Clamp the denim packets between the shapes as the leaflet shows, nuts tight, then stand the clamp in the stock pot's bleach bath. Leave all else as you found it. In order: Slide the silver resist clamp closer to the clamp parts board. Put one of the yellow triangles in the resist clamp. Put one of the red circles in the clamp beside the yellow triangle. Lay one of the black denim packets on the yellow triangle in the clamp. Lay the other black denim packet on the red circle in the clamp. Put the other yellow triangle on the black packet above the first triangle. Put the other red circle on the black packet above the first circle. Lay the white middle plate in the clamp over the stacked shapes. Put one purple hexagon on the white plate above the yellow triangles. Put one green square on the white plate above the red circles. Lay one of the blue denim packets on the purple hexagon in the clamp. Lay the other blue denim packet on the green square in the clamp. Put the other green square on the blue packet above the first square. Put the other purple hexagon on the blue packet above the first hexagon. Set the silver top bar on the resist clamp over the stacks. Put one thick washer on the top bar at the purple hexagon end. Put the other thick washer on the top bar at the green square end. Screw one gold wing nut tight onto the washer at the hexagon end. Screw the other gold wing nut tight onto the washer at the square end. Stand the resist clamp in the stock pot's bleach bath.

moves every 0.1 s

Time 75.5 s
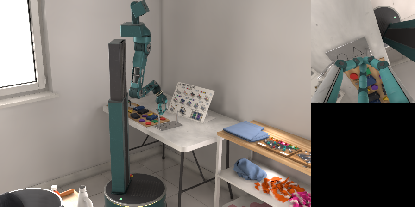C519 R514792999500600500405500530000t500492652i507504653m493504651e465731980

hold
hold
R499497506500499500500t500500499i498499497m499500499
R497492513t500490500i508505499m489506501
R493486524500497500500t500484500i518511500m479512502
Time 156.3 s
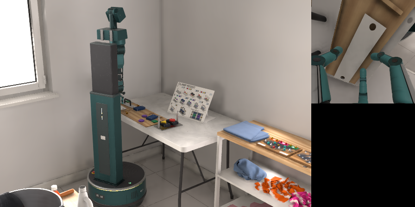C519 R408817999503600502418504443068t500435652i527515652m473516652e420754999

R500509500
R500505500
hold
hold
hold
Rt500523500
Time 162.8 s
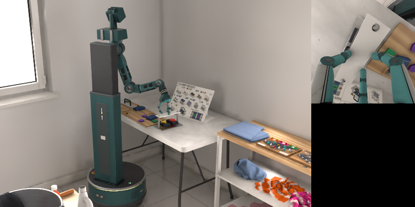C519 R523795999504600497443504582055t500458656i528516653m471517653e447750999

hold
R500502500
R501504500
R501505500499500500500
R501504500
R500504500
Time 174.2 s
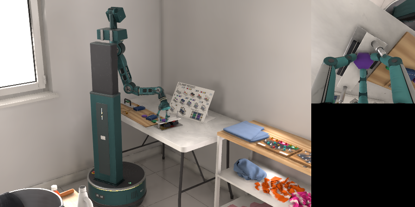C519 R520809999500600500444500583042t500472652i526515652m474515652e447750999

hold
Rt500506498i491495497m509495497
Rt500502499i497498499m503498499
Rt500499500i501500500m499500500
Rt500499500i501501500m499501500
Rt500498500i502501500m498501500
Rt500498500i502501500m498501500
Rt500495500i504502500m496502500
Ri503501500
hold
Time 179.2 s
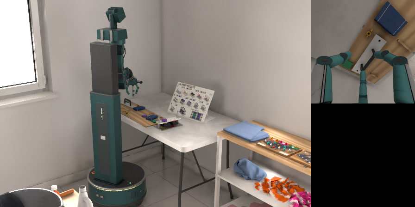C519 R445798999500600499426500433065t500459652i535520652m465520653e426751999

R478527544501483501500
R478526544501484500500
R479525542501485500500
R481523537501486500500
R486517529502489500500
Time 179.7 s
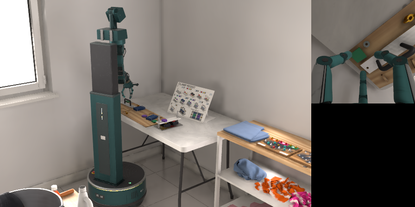C519 R433811999500600499447500415065t500459652i535520652m465520653e424744999

R491511520502493501500
R497506509501497501500
R500502502
hold
hold
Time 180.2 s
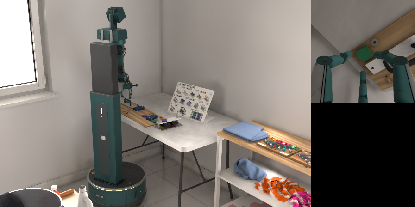C519 R432813999500600500451500413065t500459652i535520652m465520653e423741999

R501509502
R502518504
R502520503500499499500
R501518501
R500511500500500500500
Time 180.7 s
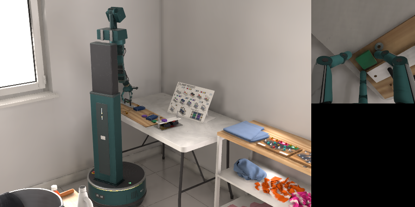C519 R432821999500600500452500412065t500459652i535520652m465520653e423738999

R499504499
hold
hold
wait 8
Rt500504500i496498500m504498500
R501500501t500505500
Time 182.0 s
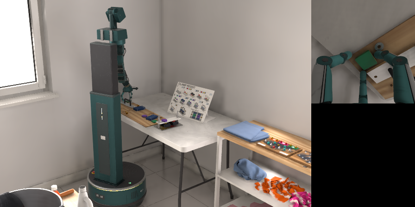C519 R432822999500600500451500413064t500460652i535520652m465520652e423738999

Ri496498500
Rt500505500i496498500m504498500
Rt500504500i496498500m504498500
Rt500504500i496498500m504498500
Rt500504500i501500500m500500499
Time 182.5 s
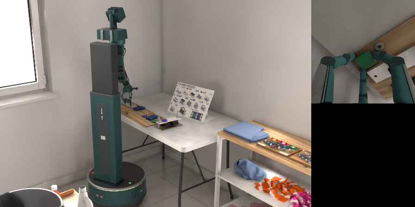C519 R432822999500600500451500413052t500467652i530517653m469518653e423738999

Rt500504500m499500500
Rt500504500
Rt500504500
Rt500504500
Rt500501500i498499500m502499500
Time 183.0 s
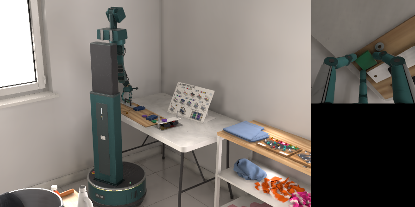C519 R432822999500600500451500413050t500473652i531518652m468518653e423738999

Rt500503498i493496498m507496498
Rt500507497i488493496m512493496
Rt500508497i487492496m513493496
hold
Ri488493496
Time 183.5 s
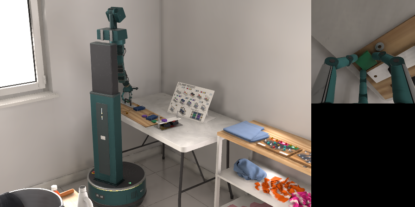C519 R432822999500600500451500413045t500475651i529517652m470517652e423738999

hold
hold
R505496493500502500500
R510492485500505500500
R516487474500508500500
R522483467500510500500
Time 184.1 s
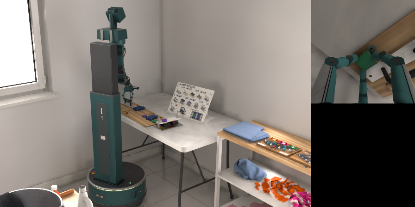C519 R436818999500600500446500416045t500475651i529517652m470517652e425743999

R526481461500512500500
R527480459500513500500
R528479458500514500500
R528479458499514500500
R528480458499514500500
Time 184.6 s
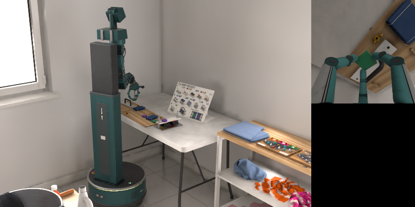C519 R451807999500600501427501432045t500475651i529517652m470517652e427751999

R529482458499513499500
R530484457499513499500
R530486457499514500500
R530489456499514500500
R530492455499514500500
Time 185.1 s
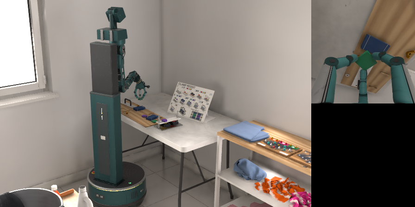C519 R467799999500600501412500452045t500475651i529517652m470517652e426754999

R530495455500513500500
R530498455500513499500
R530499455499514499500
R530500456499514500500
R530500456499513500500
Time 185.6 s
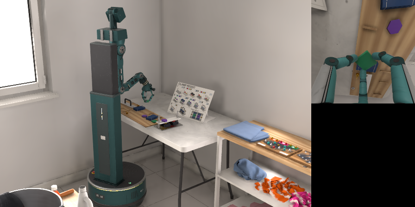C519 R483798999500600501403500476045t500475651i529517652m470517652e422754999

R531500455499513499500
R531500455499513499500
R530500455499513499500
R530500455499513499500
R531501455499514500500
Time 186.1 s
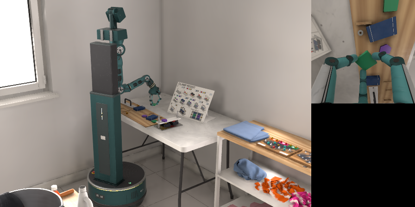C519 R500798999500600501400500501045t500475651i529517652m470517652e423754999

R531502456500514500500
R531502456499513499500
R531502455499513499500
R531502455499513500500
R531502455499514500500
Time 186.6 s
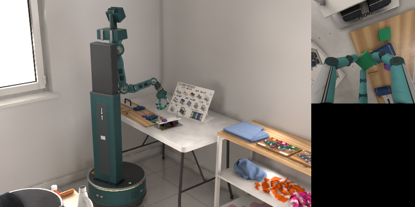C519 R516799999500600501403500526045t500475651i529517652m470517652e435753999

R531502455499514499500
R531503456499513499500
R530503456499513500500
R528502459500512500500t500505498i487494495m513494496
R525502463500511499500i487494495m513494496
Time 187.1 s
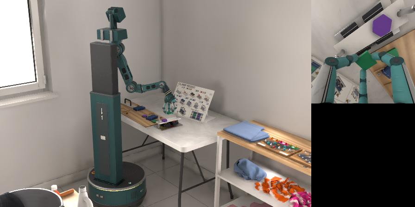C519 R533800999500600501413499549045t500475651i529517652m470517652e453749999

R519502472499509499500i487494496m513494496
R512501481499506499500i487494496m513494496
R506500491i487494496m513494496
Ri487494496m513494496
Ri487494496m513494496
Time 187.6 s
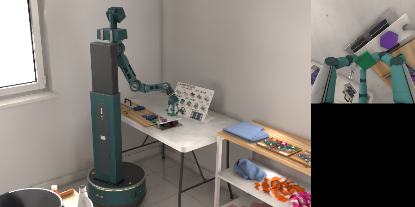C519 R539801999501600500418500557045t500475651i529517652m470517652e459746999

Ri487494496m513494496
R499501500i487494496m513494496
R500508502500500501500i487494496m513494496
R500516503i487494496m513494496
R500518502i487494496m513494496
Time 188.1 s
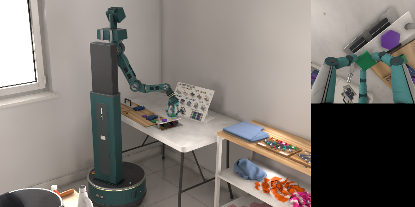C519 R539804999500600500418500557045t500475651i529517652m470517652e460746999

R499516501i487494496m513494496
R500510500i487494496m513494496
R500503500i487494496m513494496
R500500500500501500500i487494496m513494496
Ri487494496m513494496
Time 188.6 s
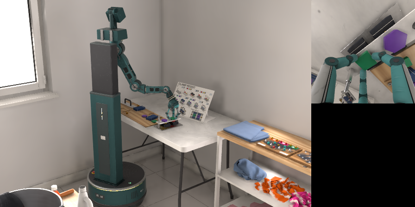C519 R539809999500600500418500557045t500475651i529517652m470517652e460746999

Ri487494496m513494496
Rt500504499i490496497m510496497
Rt500501499i497498499m503499499
Rt500499500i501500500m499500500
Rt500499500i501501500m499501500
Rt500498500i501501500m499501500
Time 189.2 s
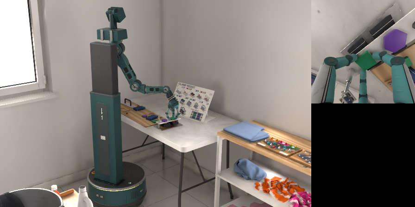C519 R539809999500600500418500557049t500474651i531518652m469518652e460745999

Rt500497500i502501500m498501500
Rt500492500i505503500m495503500
Rt500490501m495503500
Rt500491501i503502500m497502500
Ri500500501m501500500
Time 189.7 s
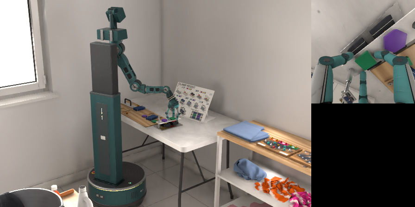C519 R539809999500600500418500557063t500463652i535520652m464521652e460745999

R500499500i499499500
R500494500t500499500
R500490500t500499500
R499489500
R499490500500500499500
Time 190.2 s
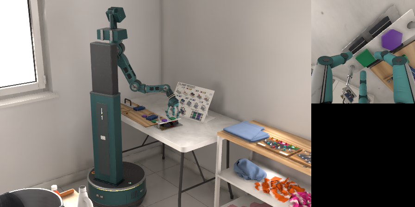C519 R539805999500600500418500557062t500461652i534520652m465520652e460746999

R500494500
R500498500
hold
hold
R495498507500498500500t500494500i505503500m495503500
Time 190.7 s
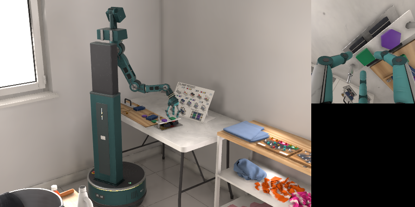C519 R539804999501600500418501557063t500461652i534520652m465520652e459746999

R488497515500497500500t500488500i510506500m490506500
R480495525500495500500t500484500i514508500m486508500
R474494533500493500500
R470493538500492501500
R467493540500491501500
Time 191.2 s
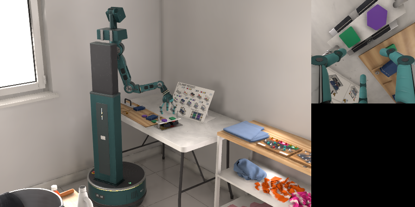C519 R526801999501600500412501547095t500444652i548528652m452528652e446751999

R467494541500491500500
R467496542501491500500
R467497542501492501500
R467497542501492501500
R467498542500491500500
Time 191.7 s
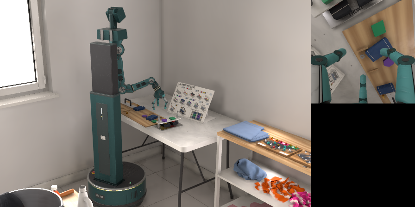C519 R508798999501600500405501532096t500444652i549528652m451528652e429754999

R467499542500491500500
R467501541501491501500
R466503541501491501500
R467505542501491501500
R467507542501491501500
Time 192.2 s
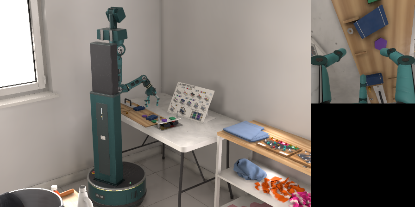C519 R489800999501600500401501515096t500444652i549528652m451528652e419754999

R468510541501491501500
R468513541501491500500
R469515540500491500500
R469516539500492501500
R471516537501492501500
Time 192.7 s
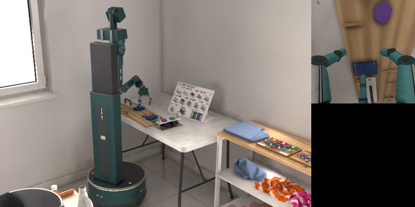C519 R472807999501600499400501499096t500444652i549528652m451528652e421754999

R475515533501493501500
R481512525501494501500
R487508517501496501500
R493504508
hold
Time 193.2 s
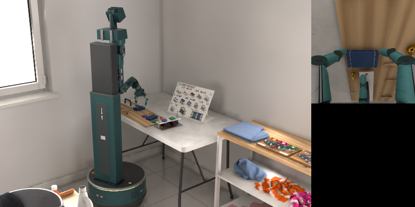C519 R464812999500600500400500492096t500444652i549528652m451528652e423754999

hold
R501500500500500500500
R500500500
R500495500e500495500
R500487500e500487499
R500479500e500481500
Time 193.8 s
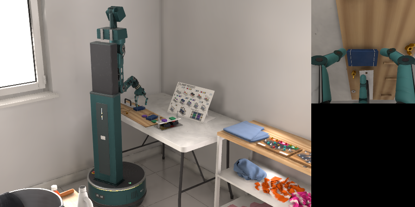C519 R464809999500600500400500492096t500444652i549528652m451528652e423752999

R500476499e500479500
R500478500e500479500
R500484500e500479500
R500492500e500487500
R500498500
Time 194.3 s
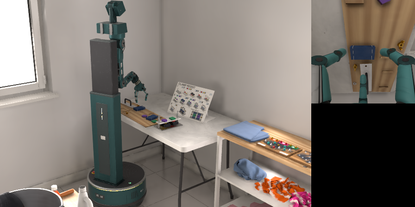C519 R464799999500600500400500492096t500444652i549528652m451528652e423741999

hold
hold
hold
R500506500
R501514500
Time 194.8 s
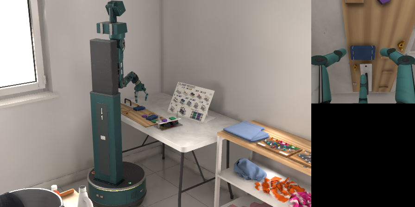C519 R464801999500600500400500492096t500444652i549528652m451528652e423742999

R501523501
R501530501
R501532501
R501531500
R500524500
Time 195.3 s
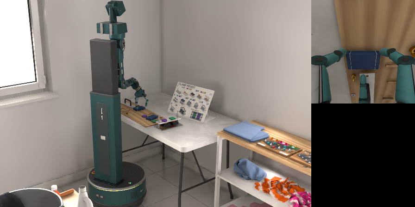C519 R465816999500600500400500492096t500444652i549528652m451528652e424742999

R500516500
R500508500
hold
hold
Rt500503500i497498500m503498500
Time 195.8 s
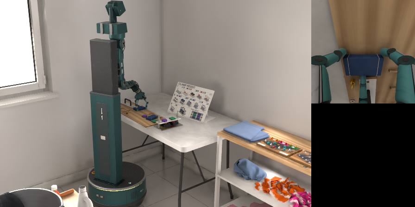C519 R465820999500600500400500492096t500444652i549528652m451528652e424741999

Rt500509500i492496500m508496500
Rt500503500i496498500m504498500
Rt500511499i486492499m514492499
Rt500503500i497498500m503498500
Rt500504500i497498500m500500501
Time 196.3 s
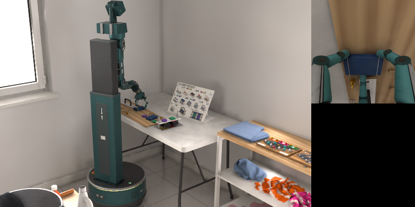C519 R465820999500600500400500492079t500452652i541523652m458524652e424741999

Rt500508499i489494498m511493498
Rt500517496i477487494m524486494
Rt500522494i472484490m531482490
Rt500516497i479488494m525486493
Rt500507499i487492497m519489496
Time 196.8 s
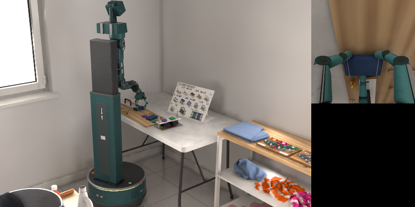C519 R465820999500600500400500492071t500459651i536521651m458524652e424741999

Rt500502500i492496499m514492498
Rt500499500i495498499m510494498
R500499499t500498500i498500500m507496499
R503496493500503500500t500497500i500501500m505497499
R507493486500507500500i500501500m504498499
R512488476500511500500i498500500m506497500
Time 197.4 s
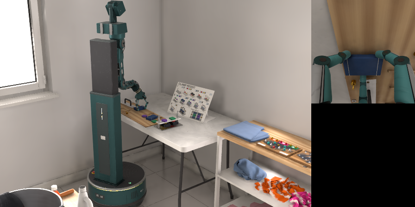C519 R466819999500600500400500496075t500455652i538522652m457525652e424742999

R515483469500514500500t500503500i494498499m510494499
R517480463500516500500t500507499i489495498m515492498
R519480460499518499500t500507499i489494498m515491497
R520482459499519499500t500505500i491495499m513492498
R520484459499518500500t500502500i495497499m510494499
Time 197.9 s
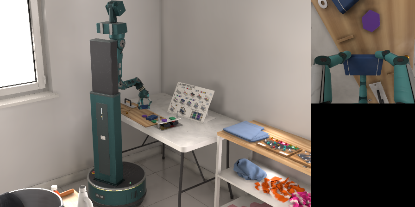C519 R476809999501600501404500527073t500457652i537521652m458524652e418741999

R520487458499518500500t500499500i498499500m507496499
R521489457500518500500t500498500i499500500m506497499
R521492457500518500500t500498500i501500500m504497499
R521494457499519499500t500499500i499499499m505497499
R521497456499519499500t500502500i496497499m509495499
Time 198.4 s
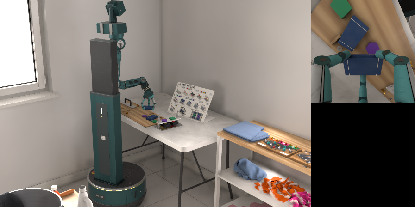C519 R487803999500600501418500558076t500455652i538522652m457525652e415741999

R522499455499518500500t500505499i492496498m512493498
R523499456499518500500i492495498m513493498
R523498456499518500500i493496499m511493498
R522498455499518500500t500502500i496497500m509495499
R522497455499518499500t500500501i497498500m508496499
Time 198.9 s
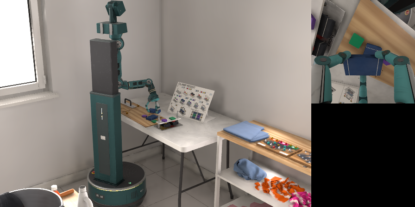C519 R499803999500600501443499582073t500457652i537521652m458524652e423742999

R523495456499519499500t500499500i498499500m506496499
R523494456499519500500t500499500i499499500m506497500
R522493456499518500500t500499500m505497500
R522493456499518500500m506496500
R520492459499517500500t500502500i496498499m509495499
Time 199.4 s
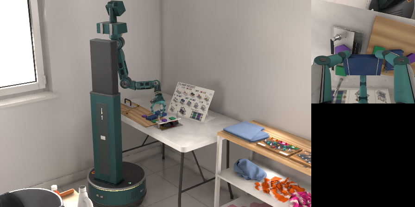C519 R511800999501600501474499597075t500455652i538522652m457525653e441740999

R517492464499515500500t500503499i495497499m510494498
R513494472499511500500
R509496481499508500500m509495499
R504498491t500501500i497498499m507496499
hold
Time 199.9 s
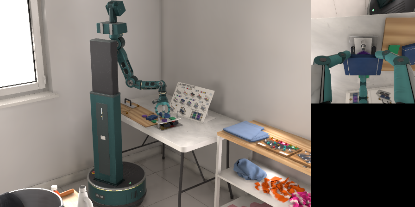C519 R517797999500600500493500600074t500456652i537521652m458524652e452736999

hold
hold
Rm508495499
R501504501
R502513502
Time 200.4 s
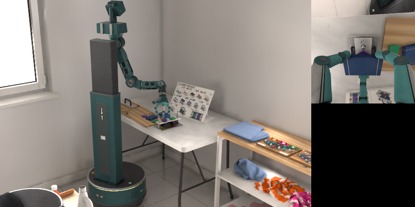C519 R517798999500600500493500600074t500456652i537522652m458524652e452736999

R502518502
R501518501
R500512501
R500505500
R500501500
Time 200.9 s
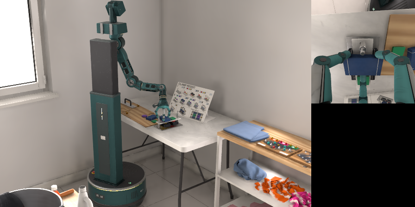C519 R517805999500600500492500600074t500456652i537522652m458524652e453736999

hold
hold
Rt500501500i498499500m507496499
Rt500497501i502501501m503498500
Rt500492501i507504501m498501500
Rt500491500i509505500m496502500
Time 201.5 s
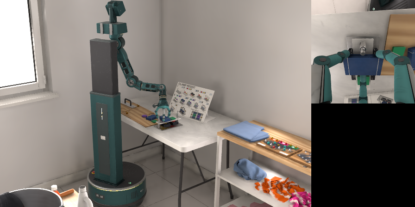C519 R517805999501600500492500600081t500451653i541523653m457525653e453736999

Rt500492500i509505500m496503500
Rt500496500i505503500
Rt500499500i502501500
hold
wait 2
R500491500t500498500i502501500m498501500
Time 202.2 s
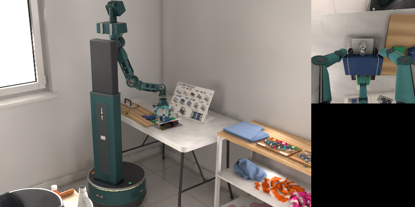C519 R517805999500600500493500600092t500446652i547527652m453527653e453736999

R499481502
R497474506t500498500
R494471512
R490475520500502501500
R487482528500504501500
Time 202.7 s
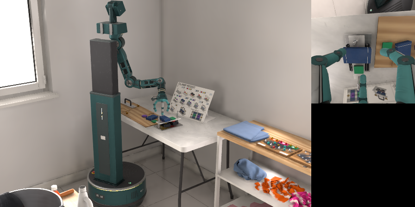C519 R514791999500600499494501600095t500444652i549528652m452528653e449737999

R483491537501506500500
R480498543501506500500
R478506546500507501500
R478513546500507500500
R480521543501507500500
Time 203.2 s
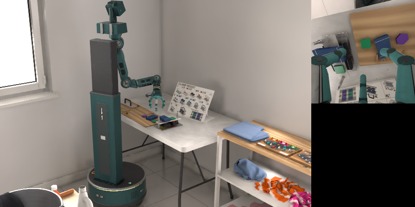C519 R503794999501600499507501600096t500444652i549528652m452528653e439740999

R482528539501507501500
R485532533501506501500
R488532526501505500500
R491526519501504500500
R494518512500503500500
